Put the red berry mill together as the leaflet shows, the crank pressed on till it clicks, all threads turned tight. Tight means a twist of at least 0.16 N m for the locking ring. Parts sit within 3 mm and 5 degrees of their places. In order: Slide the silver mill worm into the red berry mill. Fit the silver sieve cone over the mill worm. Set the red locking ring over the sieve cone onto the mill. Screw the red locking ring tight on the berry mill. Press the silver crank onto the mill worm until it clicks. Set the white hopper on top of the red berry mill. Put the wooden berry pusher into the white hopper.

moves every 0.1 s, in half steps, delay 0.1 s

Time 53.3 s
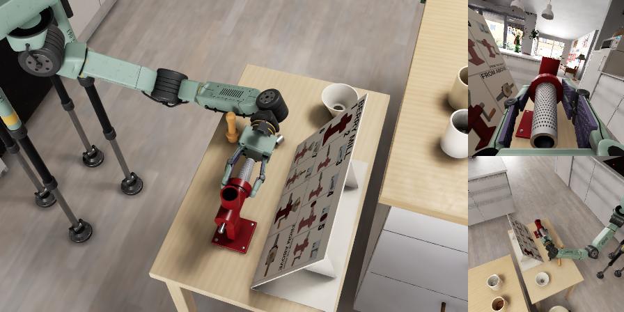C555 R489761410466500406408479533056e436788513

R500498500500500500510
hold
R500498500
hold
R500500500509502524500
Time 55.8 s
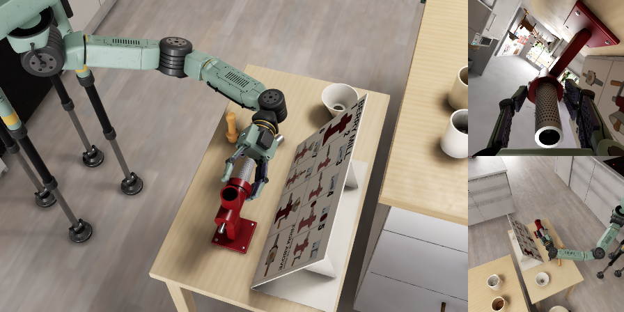C555 R489761410466499406572564473066e442771527

hold
R500500500501500498484
R500500500
hold
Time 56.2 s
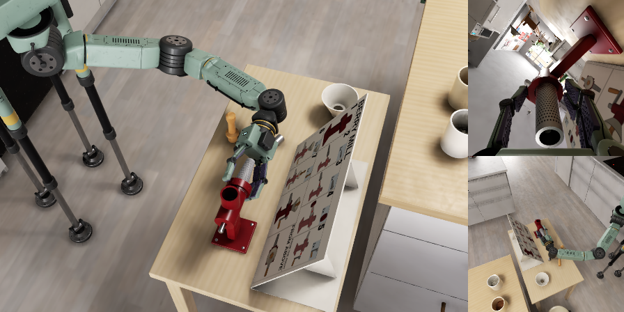C555 R489761410466500406568569475066e442770527

hold
hold
hold
R500500500490500478500
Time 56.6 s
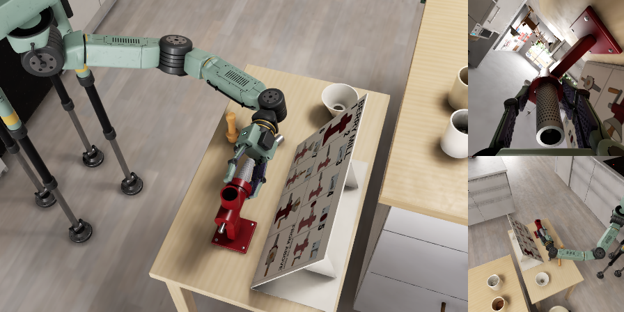C555 R489761410466500406568569475056e442770527

R500500500474500437500
R500500500465500406500
R500500500461500392500
R501500498458500393500
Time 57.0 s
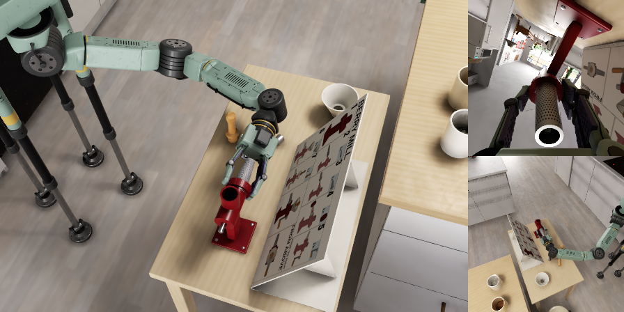C555 R489761410466500406588534468056e441773526

R501500498458500393500
R501502498459500391500
R501500498459498391500
R501500498458498393500
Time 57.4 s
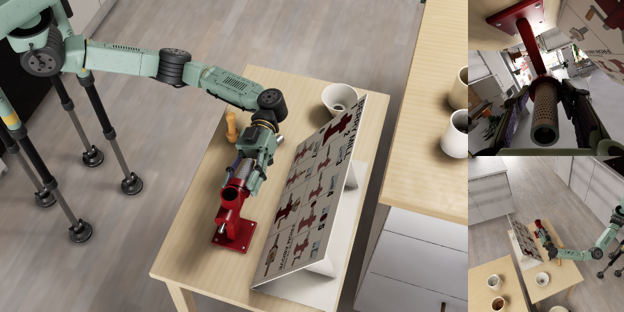C555 R488760410466500406584455469056e440778523

R503500499457500390500
R503500499458500393500
R503500499457498394500
R503500499456498392500
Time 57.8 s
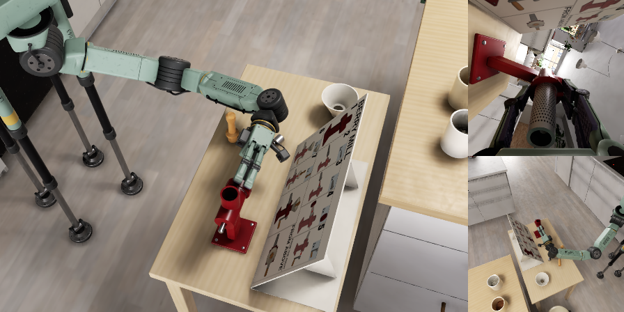C555 R488761410465500406526404490056e438782519

R503498499456500392500
R503498499458500393500
R503498499456500392500
R503498499455500391500
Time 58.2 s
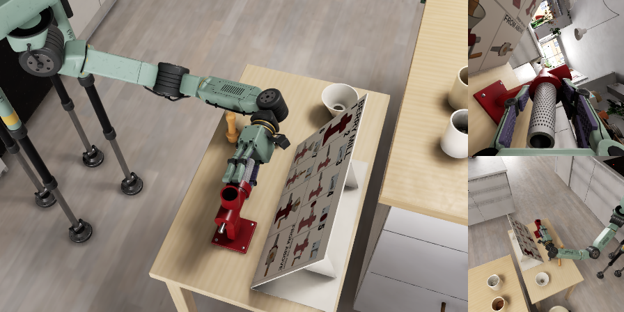C555 R488761410466501406453413516056e437785516

R503498499456500392500
R503498499465500413500
R501496498480500454500
hold
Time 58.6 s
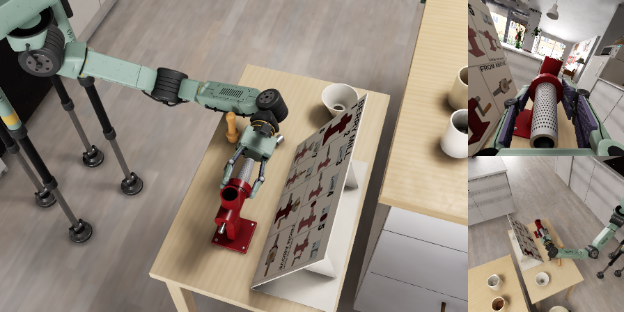C555 R488761410466500406409474532056e436788514

hold
R502496501499500502510
hold
hold
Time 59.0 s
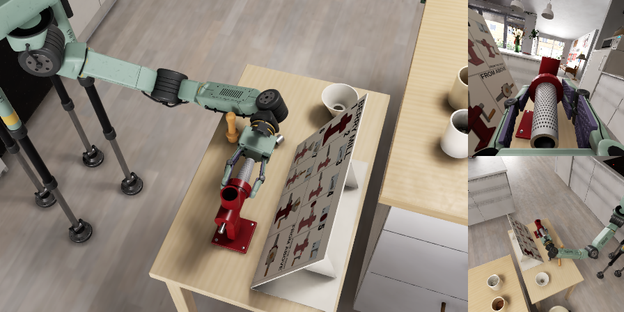C555 R488761410466500406408480533058e436788513

hold
R498500499503502506500
R498500499517502542500
R500500500531500583500
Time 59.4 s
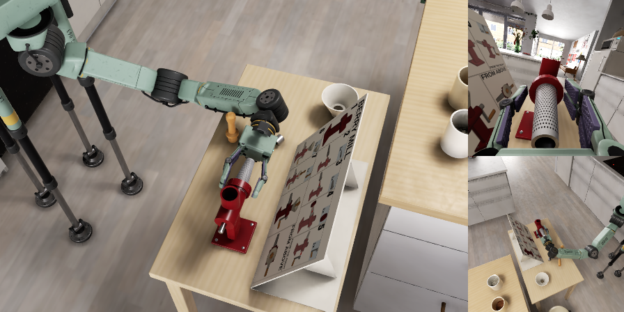C555 R489761410466500406408478533066e436788513

R502500501538500605500
R500500500541500609500
R500500500541500609500
R500500500541500609500
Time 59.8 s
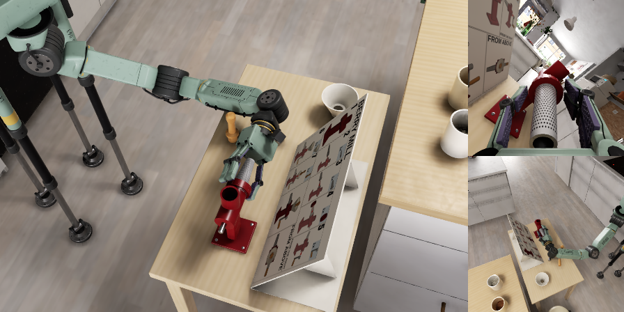C555 R489761410466499406443421521066e437786516

R500500500542500607500
R500500500542500607500
R500500500541502609500
R500500500541500609500
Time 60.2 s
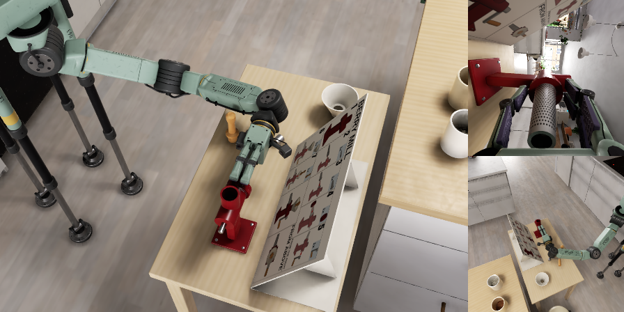C555 R488761410466500406516401494066e438783519

R502500501541500609500
R499498502541500609500
R500500500541500609500
R500500500541500609500
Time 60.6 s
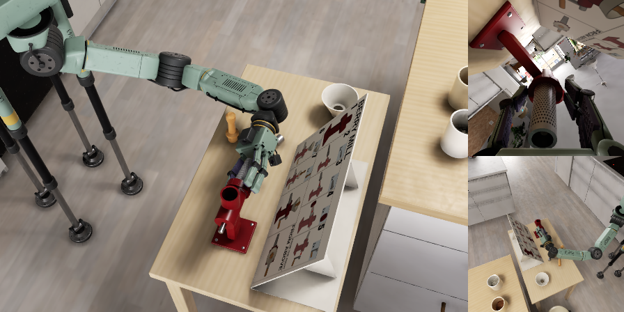C555 R489761410466500406579445472066e439779522

R500500500540502606500
R500500500541502609500
R500500500541500609500
R500500500540500606500
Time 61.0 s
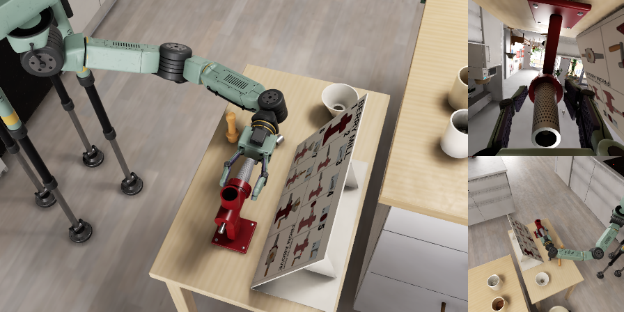C555 R489761410466500406591524467066e441774525

R500500500540500606500
R500500500539500601500e504478509
R500500500525500565500
R500500500510500527500
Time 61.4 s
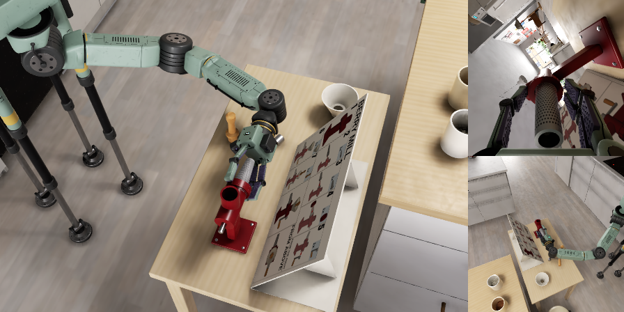C555 R489761410466500406547587483066e442768528

hold
R500500500500500500484
hold
hold
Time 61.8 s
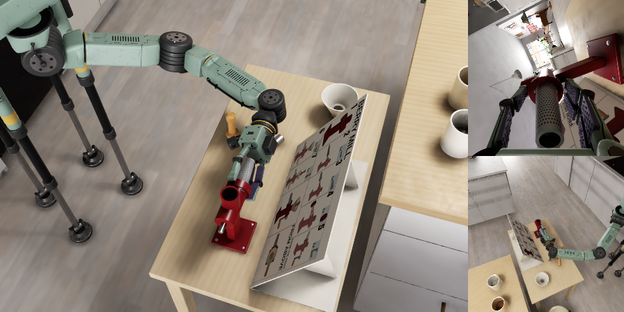C555 R489761410466500406536592487066e442768528

hold
hold
hold
R500500500498500492500
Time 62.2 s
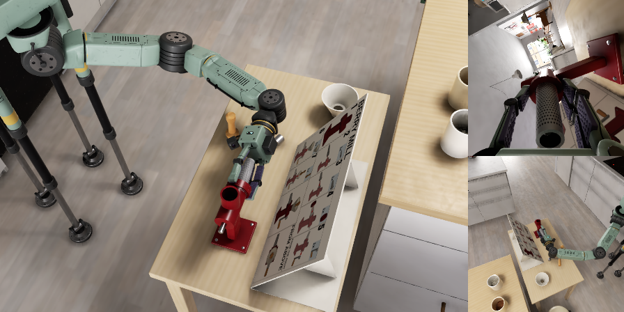C555 R489761410466500406536592487056e442768528

R500500500484500456500
R498500499469500417500
R498500499462500397500
R500502500460500394500
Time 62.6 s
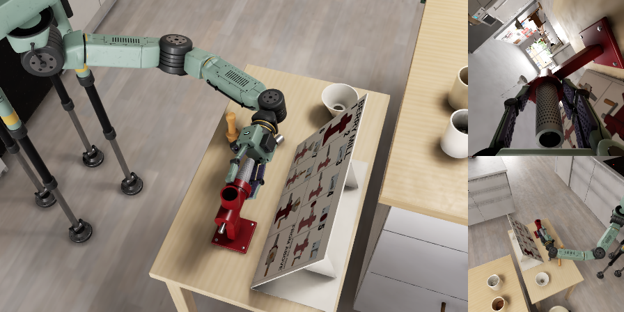C555 R488760410466500406561576478056e442770527

R500502500460500394500
R501502498459500391500
R501502498458500393500
R501502498458500393500
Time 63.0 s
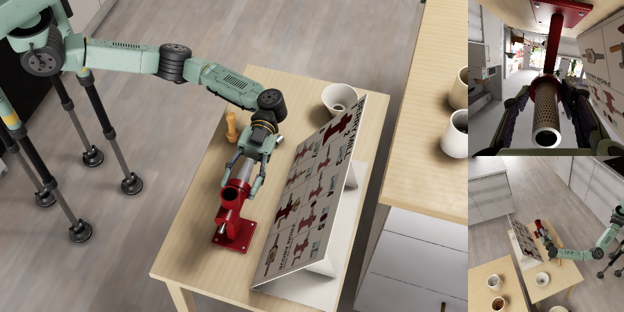C555 R488760410466500406594505466056e440776524

R501502498459500391500
R501500498458498393500
R503500499458498393500
R504500498457500390500
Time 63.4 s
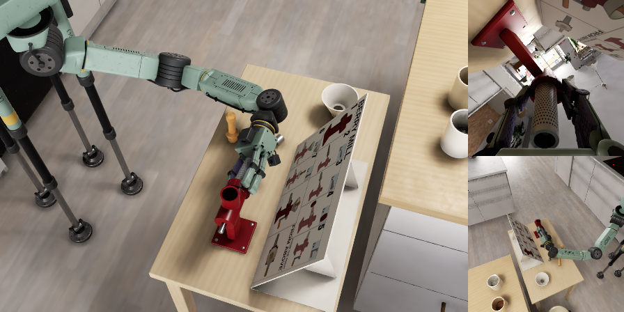C555 R488761410466500406568431475056e439780521

R504500498457500390500
R504500498457498390500
R503498499457498390500
R500498500459498395504
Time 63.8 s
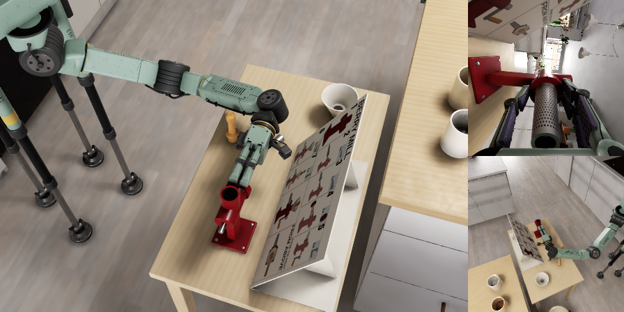C555 R488761410466500406499400500057e438784517

R496500500473502431504
R498500499
R500498500497500494500
hold
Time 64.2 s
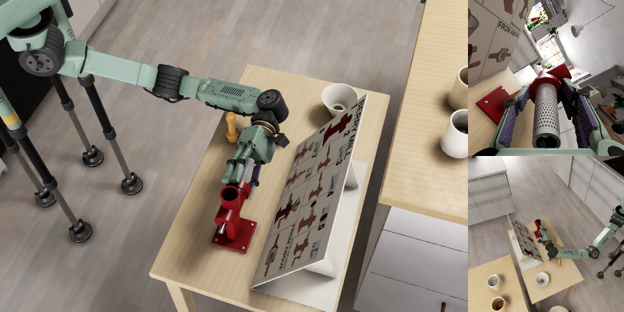C555 R489761410466500406452414517056e437786516

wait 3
R498498499
hold
hold
R498498499492500482500
R498498499489500468500
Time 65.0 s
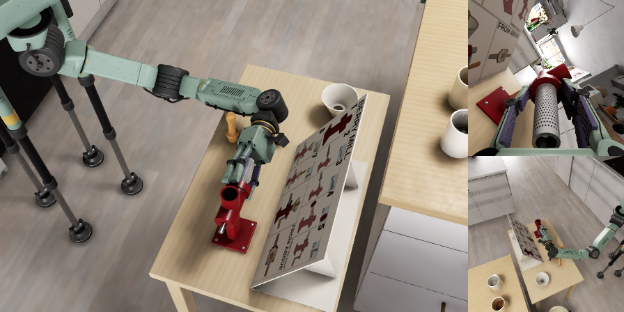C555 R489761410466500406451414518056e437786516

R498498499490500473500
hold
R496500500498502496500
R496500500499502497500
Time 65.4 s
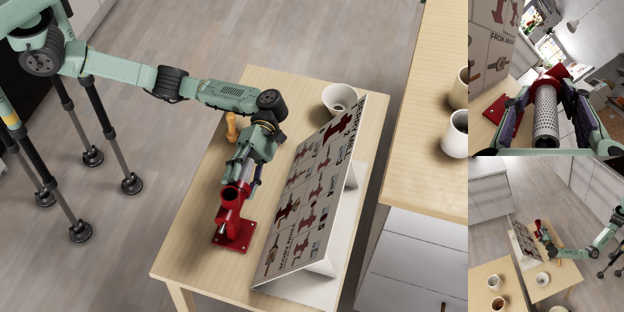C555 R489760410467500406440423521055e437786515

hold
R496502500499502495500
R496502500492502482500
R496502500489502468500
